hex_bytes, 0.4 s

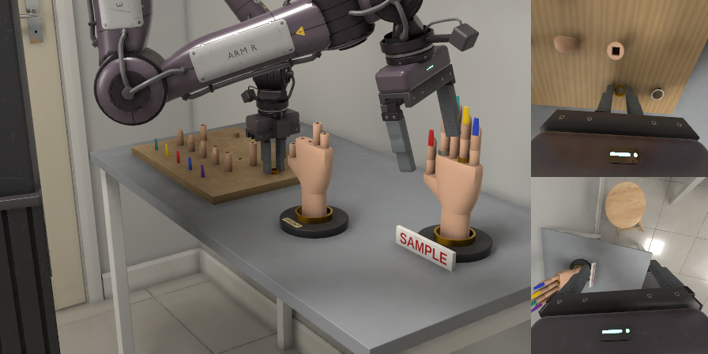R 213 322 1009, 24 97 -1, -65 16 -74, 110. L 4 564 1634, 0 100 0, 85 0 53, 22. Base. Camera 1346, -1 34 94, 100 2 0

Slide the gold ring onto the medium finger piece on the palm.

8008008008008008000007947E174C800800800FFF800800800
